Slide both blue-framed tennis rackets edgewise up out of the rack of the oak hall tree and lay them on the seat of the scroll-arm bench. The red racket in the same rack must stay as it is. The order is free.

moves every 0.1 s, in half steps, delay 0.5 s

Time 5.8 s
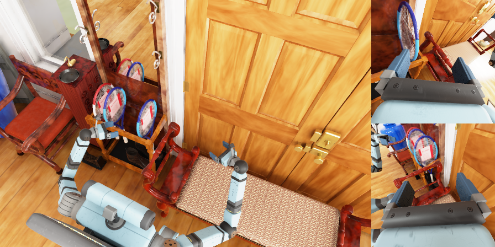C555 R552852448437523574575494566094e570920353 L397873495588523542546479414094e310941435

hold
R497498501
R492492502503498499500
R478480506508498498500e506488501
R463468508511496497500e514476499
R449456507514494497500e518466501
R438448510518492497500e520458502
R426442507522490499500e521454501
R415442503523488500500e523446500
R408444501523488500500e525442497
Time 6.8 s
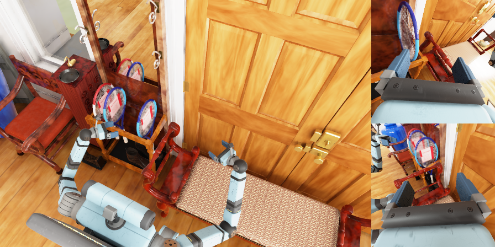C555 R549849449436520574574491567094e571918354 L397873495588523542546479414094e310941435

R406446497523490500500e525438494
R406452493523490504500e525432489
R410462491521492508500e526428483
R418474488517494510500e525428478
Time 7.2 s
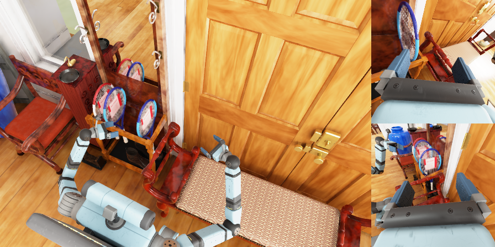C555 R536839451432513572570481569094e574910354 L397873495588523542546479414094e310941435

R431482487516498512500e524426472
R446490489514502515500e523428465
R464500490510506518500e518426462
R484506492508512519500e516432458 Le499498497
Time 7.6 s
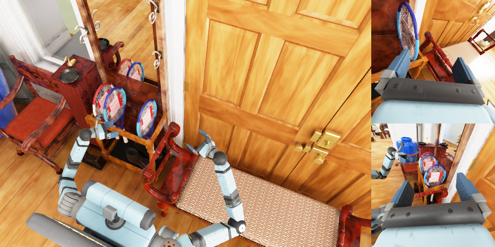C555 R513826450426498567564469570094e581892352 L397873495588523542546479414094e310941435

R501514494505516519500e514438457 Le500502504
R517522499502520520500e512446453
R532520498502526520500e509448454 Le502498501
R542524492502528520500e504452454
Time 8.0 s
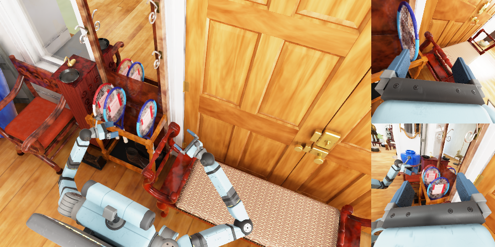C555 R500823448426485565566467567094e585880347 L397873495588523542546479414094e310941435

R553530497498530520500
R558526493497530517500e504466454
R560526489498530515500e501468459
R557526490499528513500e501474463
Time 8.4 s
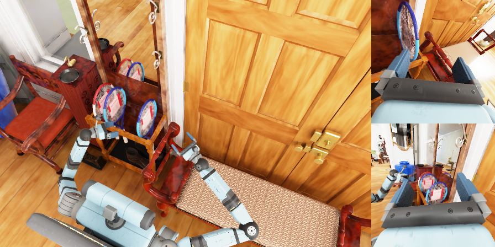C555 R499826448438472573578476557094e588866338 L397873495588523542546479414094e310941435

R552526491497526512500e501484471
R544522489497522510500e499484474
R534516490499518506500e500488481
R523512493500512504500e500496488
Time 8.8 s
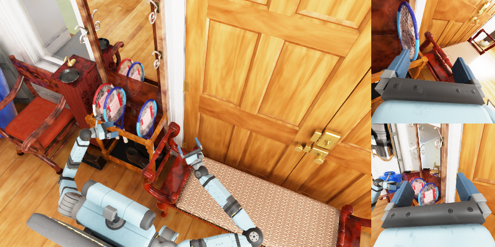C555 R512832445463464586593490536094e589856325 L397872495588523542546479414094e310941435

R514506497499506502500
R505502499499502502500
hold
hold
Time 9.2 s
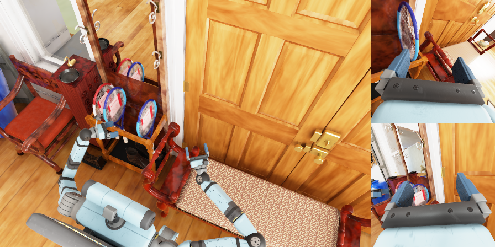C555 R523838443483463591598498518094e589853319 L397873495588523542546479414094e310941435

hold
L494500510499496502500
L487498525500494504495
L479498543498488508500
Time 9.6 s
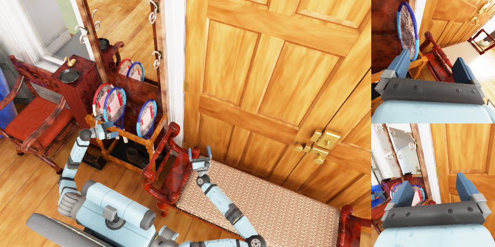C555 R526839442487463592599500514094e589852318 L397873495588523542546479414094e310941435

L471498560496484511489
L463496573496480514500
L457496588497474517484
L453496593497472517500e492456533
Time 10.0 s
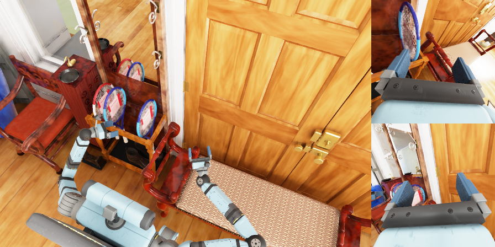C555 R525839442487463592599500514094e589852318 L396873496587524543548479415094e310941435

L452494592497472517491e498458534
L452494592496474519500e500456535
L451494594494474518494
L452496592494472518500
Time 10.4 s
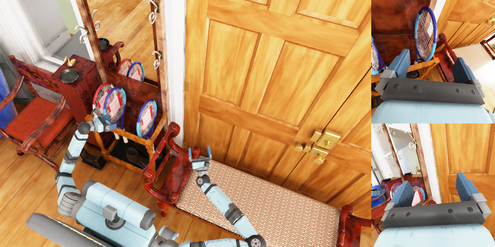C555 R525839442487463592599500514094e589852318 L389872511578533553561482423093e307934440

L452496588497472517495
L458494578498476515500
L465496566497482512500
L475498546498486511500
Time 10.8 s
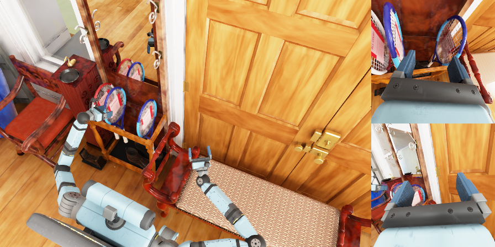C555 R525839442487463592599500514094e589853318 L379871532561544566577489437067e306924447

L485498528499490506500
L493498512
L498500503
hold
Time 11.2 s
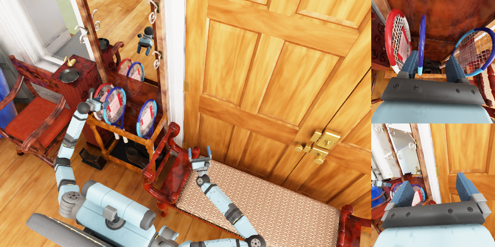C555 R525839442487463592599500514094e589853318 L369870550542552574588497453062e308915454

hold
L506504506
L508510514500500500496
L511518525
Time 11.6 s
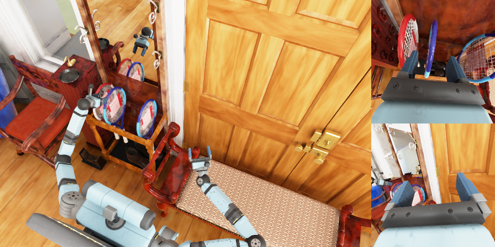C555 R525839442487463592599500514094e589853318 L366869556536555576591500458062e310911457

L514524534500500500492e527508509
L521532543
L524536549500500500496
L522534546
L517526538
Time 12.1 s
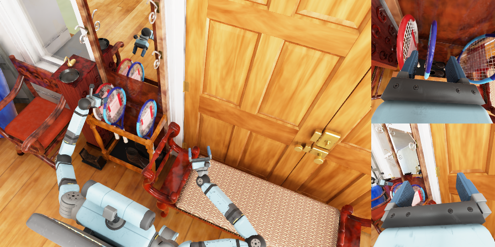C555 R525839442487463592599500514094e589853318 L367871558536555576591500458062e312911458

L511520528502498501500
L507512516
L503504507
hold
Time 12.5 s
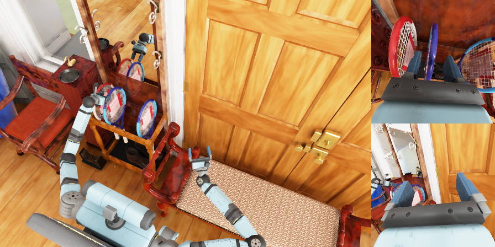C555 R525839442487463592599500514094e589853318 L371877566536555576591500458050e318912460

hold
L500500500500500500460
L500500500500500500460
L500500500500500500460
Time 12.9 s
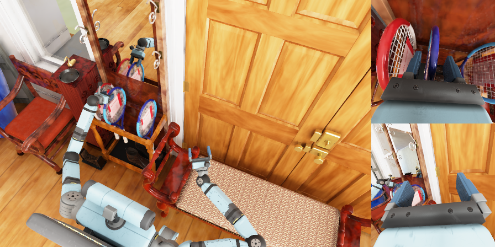C555 R525839443487463592599500514094e589853318 L374882573535555576591500458050e322912462

L500500500500500500463
hold
hold
hold
hold
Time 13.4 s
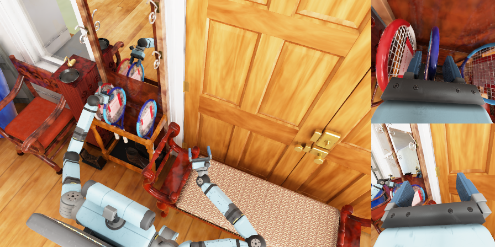C555 R525839442487463592599500514094e589853318 L374882573535554576591500458038e322912462

R500496500 L500496500
R500482500e500480500 L500484500e503486499
R500466500e500462500 L500466500e503468499
R499454497e500454500 L499448497e500456500
R499450497e500454500 L499444497e501452503
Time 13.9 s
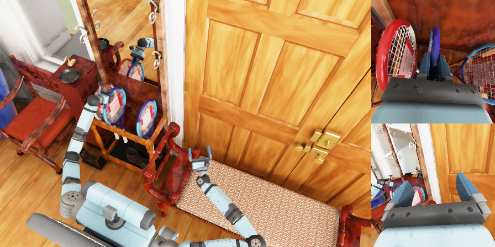C555 R525839442487463592599500514094e589853318 L374882573535554576591500458017e322912462

R500448500e500454500 L500444500e501452503
R500454500e500456500 L500452500e500456500
R500468500e500462500 L500464500e498464496
R500484500e502476501 L500482500e498478496
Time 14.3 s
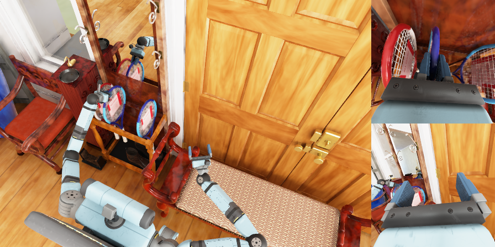C555 R525832442487463592599500514094e589846318 L374875573535555576591500458017e322906462

hold
hold
hold
hold
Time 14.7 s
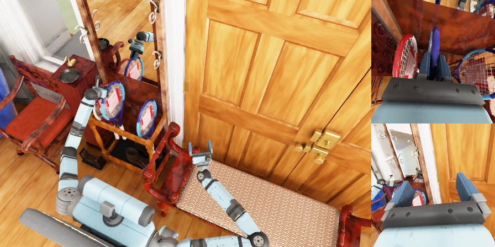C555 R525822443487463592599500514094e589836318 L374865573535555576591500458017e323896462

L499486497
L499474497
L499452497
L499436495
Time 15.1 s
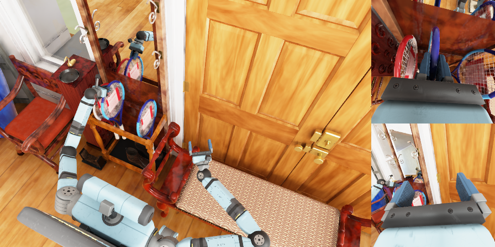C555 R525822443487463592599500514094e589835319 L374865573535555576591500458017e322895462

L498416492504500498500
R501500498 L496404491
L496396488
L494394487e522446522
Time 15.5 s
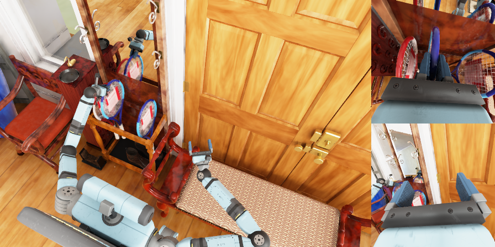C555 R525822443487463592599500514094e589835319 L374861573535555576591500458017e323894463

L494394487
L497394486
L494394487
L493394484
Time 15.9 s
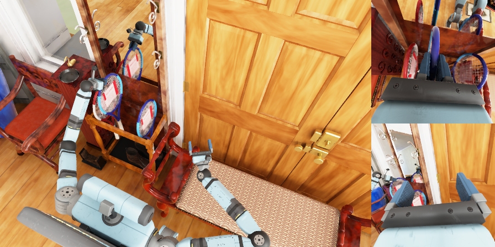C555 R525822443487463592599500514094e589835318 L373840571535555576591500458017e325881468

L495394485
L494394487
L494394487e528420508
L495394485504500498500e530420504
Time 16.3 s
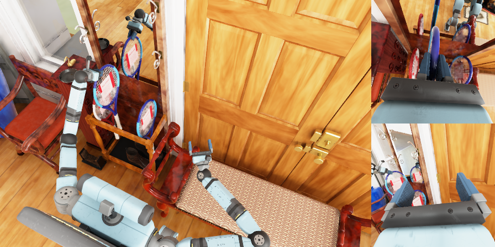C555 R525822443487463592599500514094e589835318 L372820568535555576591500458017e329871471

L496396484e528416500
L492400481
L490408471503504499500
L486416457503510499500
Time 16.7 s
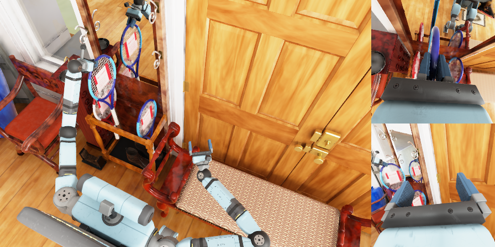C555 R525822443487463592599500514094e589835318 L370794565535555576591500458017e334849474

L483430439504514498500
L481442426504518498500
L478450417503522499500e482484494
L476454408503524499500e475484492
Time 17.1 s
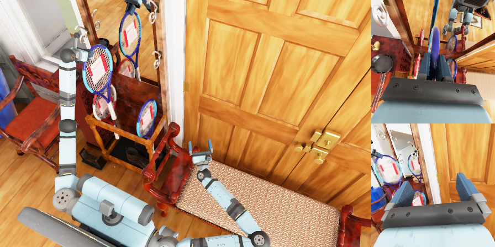C555 R525822443487463592599500514094e589835318 L369775562536555576591500458017e339835473

L481458407503524499500e461484488
L487460408503524499500e452478483
L505466414501522498500e447478480
L527472420500518500500e454478479
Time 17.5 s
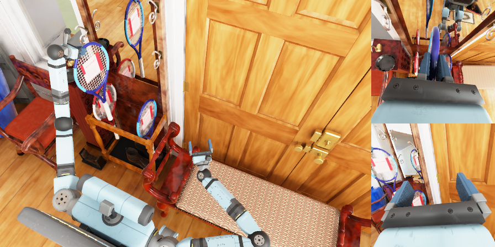C555 R525822443487463592599500514094e589835318 L365760547545554571585500447017e337825471

L554478430502516501500e468476483
L573482436502516501500e481478484
L583486440503514499500e493476489
R498500499 L588486438500512500500e507476492
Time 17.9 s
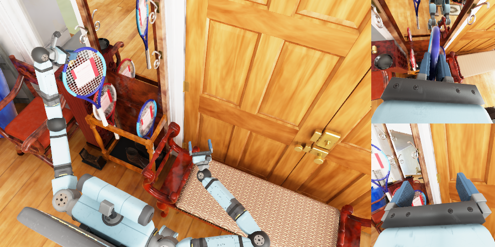C555 R525822443487463592599500514094e589835318 L361751527557554563574500433017e329822468

R489504498503500499500 L588488438500512500500
R475512499504498500500 L590486439502512501500
R455522501506496501500 L590488442502512501500
R436532501510494503495 L589488441502512501500
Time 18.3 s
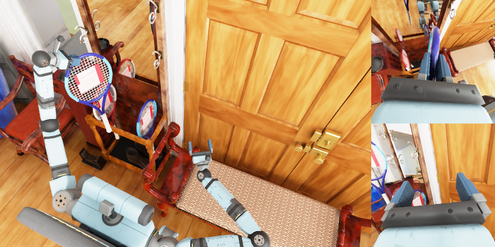C555 R525822443487463592599500514094e589835318 L374747512564554555566500424017e322817464

R420540501511492504500e491514574 L587488440503512499500
R408544501512490503493e485518587 L587486440501512498500
R403546503515490502500e478522599 L587486440500512500500
R403548503514490504500 L587486440502512501500
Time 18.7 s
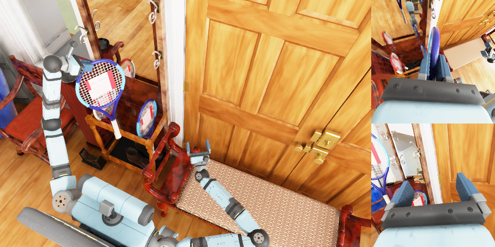C555 R521824442486461591599500515094e589836321 L393744499568554549559500419017e326813463

R404548501514490504500 L587486440503512499500
R404548501514490504495e461546600 L584486441503512499500
R404548501514490504500e451542601 L584488441502512501500
R405546499514492504500e447544596 L583486443502512501500
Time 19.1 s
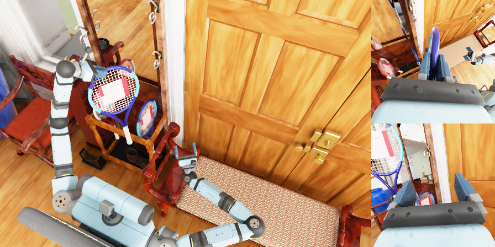C555 R503833443482453586598501521087e587839336 L413741486573554543551500414017e337809464

R414540500512492503500e446546582 L574486446500510500500
R427536501511492502500e455542564 L562490455500508500500
R449524500509494501500e464528544 L545492468503506499500
R468516499504496500497e477516526 L526494480503504499500
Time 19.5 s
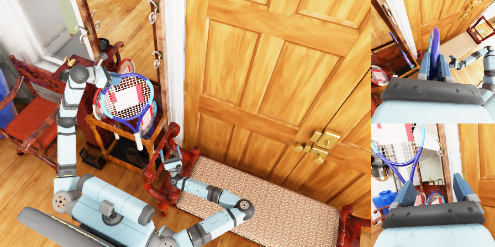C555 R482843443477443579596501528082e580847359 L432739472576554536543501410017e350803463

R484508500502498501497e490506513 L511496490
L502498497
hold
hold
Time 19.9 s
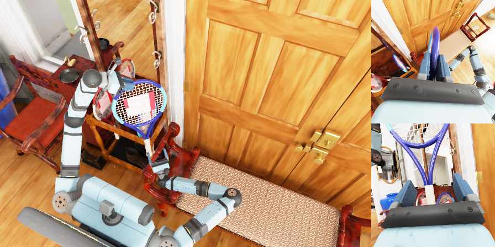C555 R464852443474436572594500534082e569857377 L448737462578554531536500407017e362798461

L498498499498500499500
R500500500
hold
hold
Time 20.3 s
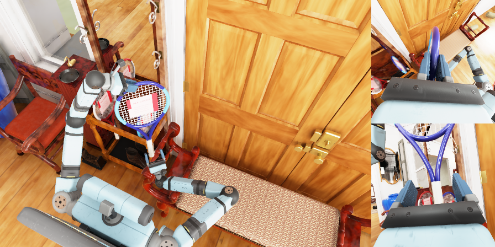C555 R461853443474434571594500535079e566859381 L450736460579554530535501406017e365797460

R496500507
R494500515500500500496
R489500526
R486500536500500500491
